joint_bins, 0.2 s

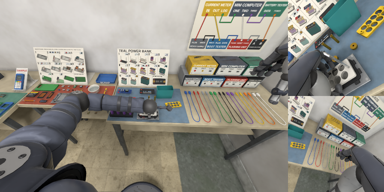R joints 113 53 -69 120 -93 102 -114, 444 -192 440, 0 0 -100, 100 0 0, 96, tips 15 -12 123, 21 106 124, 4 106 125, -13 107 122, -28 104 102. L joints 61 35 -87 104 26 -85 91, 542 142 27, -1 5 -100, -96 -30 -1, 27, tips 16 -18 107, 16 -76 108, 6 -45 62, -10 -43 56, -22 -42 51. Torso joints 761. Base. Camera 126 28 621, 66 24 -71, 34 -94 0

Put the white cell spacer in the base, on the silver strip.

128 128 128 128 128 128 128 255 128 128 128 128 128 128 128 128 128 128 128 128 128 128 128 126 127 127 126 126 130 129 32 128 128 128 128 128 128 128 128 128 128 128 128 128 128 128 128 128 128 128
